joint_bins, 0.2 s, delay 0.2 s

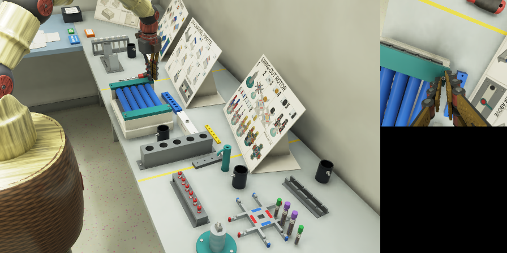R joints -44 53 21 53 -1 52 111, 581 537 124, 1 0 -100, 92 40 1, 8. Torso joints 338. Base. Camera 205 -851 886, 31 75 -59, 93 -36 3

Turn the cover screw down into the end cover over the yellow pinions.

127 127 129 129 127 127 194 25 128 128 128 128
